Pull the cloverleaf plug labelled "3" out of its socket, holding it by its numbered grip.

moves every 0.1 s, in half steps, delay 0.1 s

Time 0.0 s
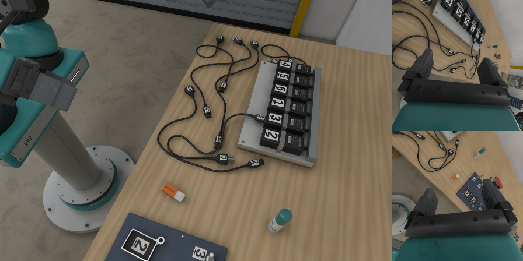C555 R448576319579562501544444430094 L514592432563561451490444418094

hold
R506502504502502499500
R516504509504504500500
R537510518508510504500
R558516530514518503495
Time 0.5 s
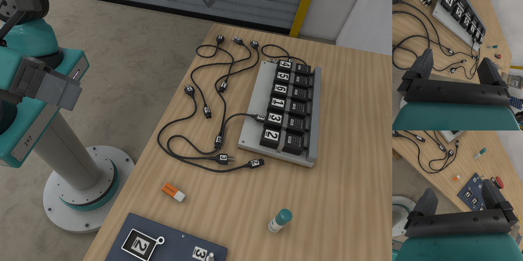C555 R452577321578562500542447426094 L514592432563561451490444417094

R572522539516522503500
R582524544518524502495
R588524547519526499500
R587524545516526496494
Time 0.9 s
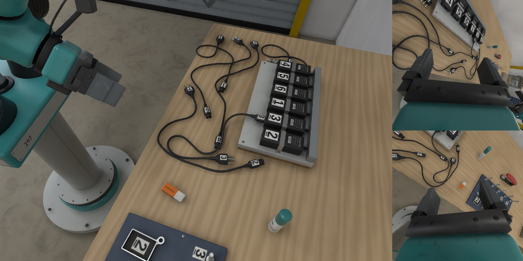C555 R470582330577564494527459413084 L514592432563561451490444417094

R587524545515526494500
R589526546517526494492
R588526542517526494500
R588528542517524494493
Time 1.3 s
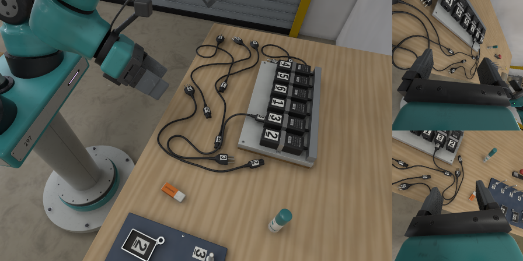C555 R489588340577562487508470405070 L514592432563561451490444417094

R586528543516522492500
R588530542514522493492
R589534540514522493500
R589538538516522492494
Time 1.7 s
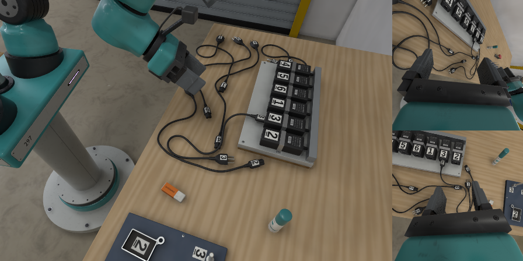C555 R509595349578560481490481402055 L514592432563561451490444417094

R588540536516520492500
R586544532514520493500
R584550526512518491500
R580554521510516492500
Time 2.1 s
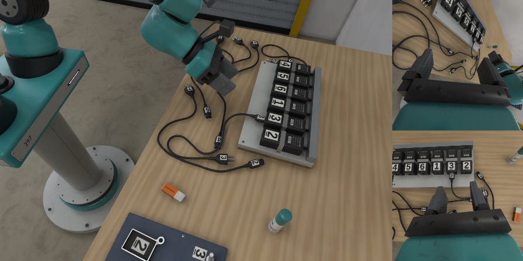C555 R527605356578558475475493404049 L514592432563561451490444417094

R569554515509512495500
R558554506508510497497
R540542500506506498497
R528534496
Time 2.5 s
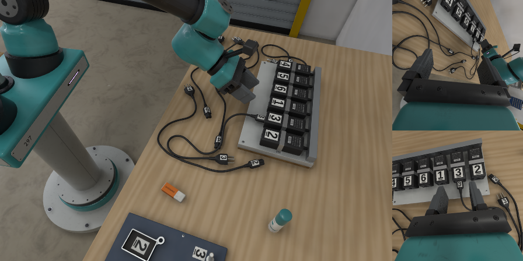C555 R540617358577558473467499406046 L514592432563561451490444417094

R515520494501500497500
R508514497
hold
hold
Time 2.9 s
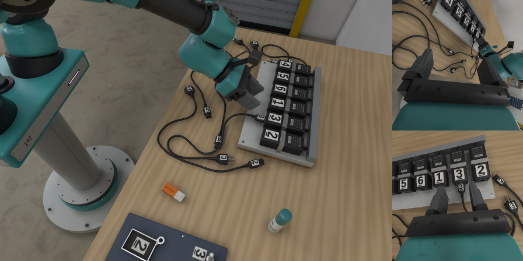C555 R542620357578557473467500406046 L514592432563561451490444418094

R502500499
R504510499
R509520495
R514532493
R518540491
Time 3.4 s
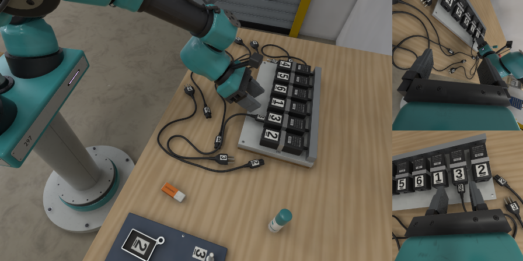C555 R544622356578557473467500406046 L514592432563561451490444418094

R518540491
R518538491
R515530494
R512524498
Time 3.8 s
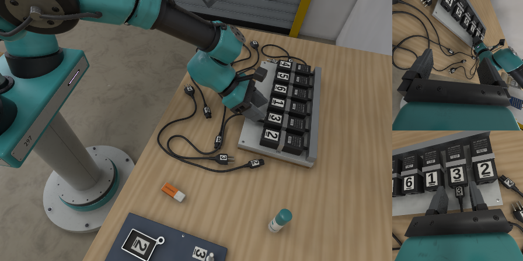C555 R548631355578557473467500406046 L514592432563561451490444417094

R506516498
R504510499
hold
hold
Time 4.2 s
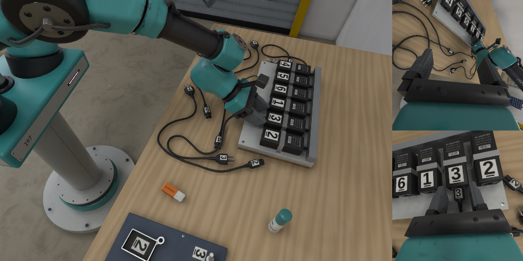C555 R549634354578557473467500406046 L514592432563561451490444418094

R500500500500500500460
R500500500500500500460
R500500500500500500460
hold
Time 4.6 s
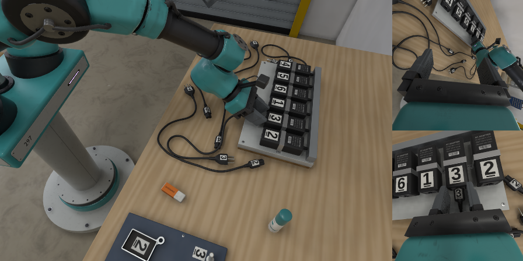C555 R549634354578557473467500406027 L514592432563561451490444418094

hold
hold
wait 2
R497500503
R493500505
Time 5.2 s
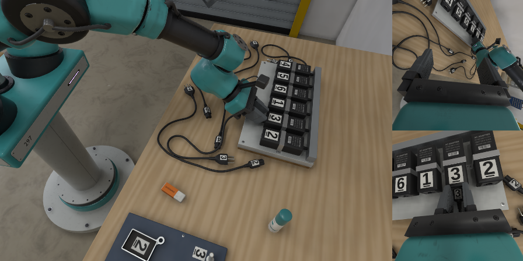C555 R549634354578557473467500406022 L514592432563561451490444418094

R486500507
R476500509
R468498512
R466498512
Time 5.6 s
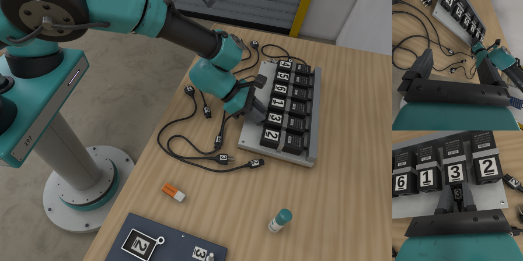C555 R546634355578556473467500406022 L514592432563561451490444418094

R476498509
R483498506
R491500503
hold
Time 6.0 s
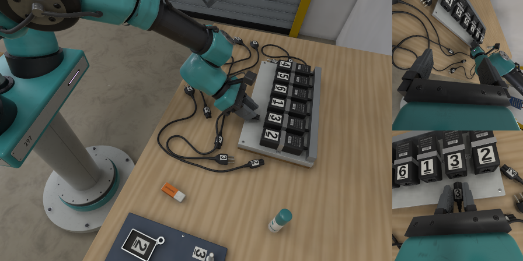C555 R542634357578557473467500406022 L514592432563561451490444418094

hold
hold
R489498510500496500500
R480496520500490500500
